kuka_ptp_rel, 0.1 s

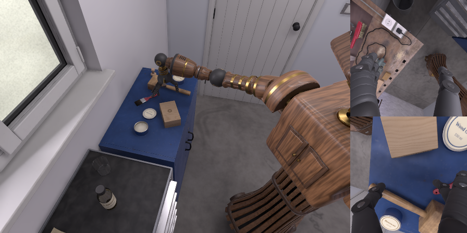R joints 38 59 43 45 -106 -26, 440 -742 983, -10 13 -99, 97 -20 -12, 105, tips 0 -62 145, 23 100 132, 0 61 146, -23 99 133. L joints -32 135 42 -37 95 -122, 508 688 1335, 0 0 -100, 0 -100 0, 126, tips 0 76 145, 23 -74 147, 0 -74 147, -23 -74 147. Torso joints 808. Camera 704 226 1925, -20 -61 -76, -95 32 -1

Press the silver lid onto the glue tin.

R: PTP_REL {A1 -0.22, A2 -0.18, A3 1.64, A4 0.55, A5 0.37, A6 5.50}
R: GRIP(105.7)
L: PTP_REL {A1 0.15, A2 -0.04, A3 0.15, A4 -0.09, A5 -0.02, A6 0.06}
